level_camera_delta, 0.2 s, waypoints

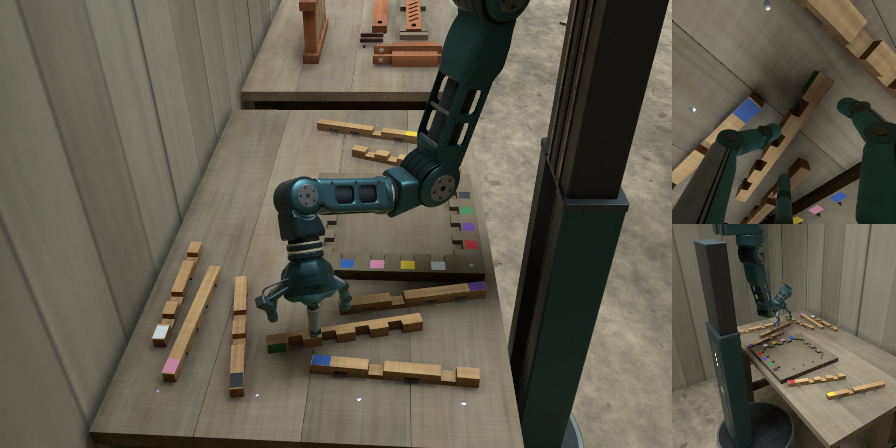R -74 844 838, -1 100 4, -17 -4 98, 94, tips 0 -13 152, 66 38 153, -66 38 153. Base. Camera 890, -2 60 80, 100 4 0

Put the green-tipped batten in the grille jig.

R499529501500500500501t500500500i500500500m500500500 B500500500
